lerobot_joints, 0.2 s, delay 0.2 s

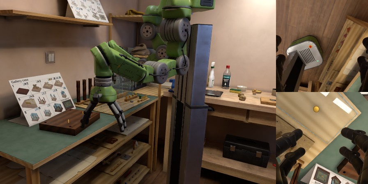R joints 45 -40 86 72 105 164 -30, 316 -428 1045, -1 0 -100, 0 100 0, 62, tips 18 -39 147, 18 39 147, -18 39 147, -18 -39 147. L joints 35 -10 79 43 121 147 -118, 443 448 1044, -1 0 -100, 92 -39 -1, 126, tips 18 74 147, 18 -74 147, -18 -74 147, -18 74 147. Torso joints 820. Base. Camera 506 1231 1356, -23 -95 -23, -97 22 4
{"right_j1.pos": 44.9, "right_j2.pos": -40.0, "right_j3.pos": 86.1, "right_j4.pos": 72.1, "right_j5.pos": 105.4, "right_j6.pos": 164.3, "right_j7.pos": -29.6, "right_grip.pos": 49, "right_thumb_x.pos": 18.4, "right_thumb_y.pos": -38.6, "right_thumb_z.pos": 146.7, "right_index_x.pos": 18.4, "right_index_y.pos": 39.0, "right_index_z.pos": 146.9, "right_middle_x.pos": -18.4, "right_middle_y.pos": 39.0, "right_middle_z.pos": 146.9, "right_ring_x.pos": -18.4, "right_ring_y.pos": -39.0, "right_ring_z.pos": 146.9, "left_j1.pos": 35.3, "left_j2.pos": -10.0, "left_j3.pos": 79.5, "left_j4.pos": 42.7, "left_j5.pos": 120.6, "left_j6.pos": 147.1, "left_j7.pos": -117.9, "left_grip.pos": 100, "left_thumb_x.pos": 18.4, "left_thumb_y.pos": 74.0, "left_thumb_z.pos": 146.6, "left_index_x.pos": 18.4, "left_index_y.pos": -74.1, "left_index_z.pos": 146.5, "left_middle_x.pos": -18.4, "left_middle_y.pos": -74.1, "left_middle_z.pos": 146.5, "left_ring_x.pos": -18.4, "left_ring_y.pos": 74.1, "left_ring_z.pos": 146.5, "t1.pos": 820.5, "forward.pos": 0.0, "left.pos": 0.0, "turn_left.pos": 0.0}

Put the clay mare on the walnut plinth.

{"right_j1.pos": 45.2, "right_j2.pos": -40.1, "right_j3.pos": 86.0, "right_j4.pos": 72.3, "right_j5.pos": 105.6, "right_j6.pos": 164.3, "right_j7.pos": -29.7, "right_grip.pos": 49, "right_thumb_x.pos": 18.4, "right_thumb_y.pos": -38.8, "right_thumb_z.pos": 146.8, "right_index_x.pos": 18.4, "right_index_y.pos": 38.7, "right_index_z.pos": 146.8, "right_middle_x.pos": -18.4, "right_middle_y.pos": 38.7, "right_middle_z.pos": 146.8, "right_ring_x.pos": -18.4, "right_ring_y.pos": -38.7, "right_ring_z.pos": 146.8, "left_j1.pos": 35.3, "left_j2.pos": -10.2, "left_j3.pos": 79.7, "left_j4.pos": 42.8, "left_j5.pos": 120.6, "left_j6.pos": 147.2, "left_j7.pos": -117.9, "left_grip.pos": 100, "left_thumb_x.pos": 18.4, "left_thumb_y.pos": 74.0, "left_thumb_z.pos": 146.6, "left_index_x.pos": 18.4, "left_index_y.pos": -74.1, "left_index_z.pos": 146.5, "left_middle_x.pos": -18.4, "left_middle_y.pos": -74.1, "left_middle_z.pos": 146.5, "left_ring_x.pos": -18.4, "left_ring_y.pos": 74.1, "left_ring_z.pos": 146.5, "t1.pos": 820.5, "forward.pos": 12.3, "left.pos": -5.0, "turn_left.pos": 1.4}
